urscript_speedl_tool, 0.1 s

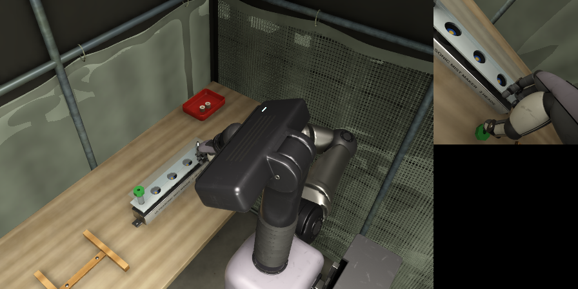R -35 860 770, 0 100 0, -74 0 67, 27, tips 13 12 104, 12 67 105, 5 36 62, -8 34 55. Base. Camera 977, -1 71 71, 100 1 0

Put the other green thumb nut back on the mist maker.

speedl(in_tool([-0.112, -0.016, 0.146, -0.01, -0.01, -1.24]), a=5)
rq_move(170)
set_thumb([0.000, 0.000, 0.000])
set_index([0.000, 0.000, 0.000])
set_middle([0.000, 0.000, 0.000])
set_ring([0.000, 0.000, 0.000])
set_base([0.000, 0.000, 0.00])
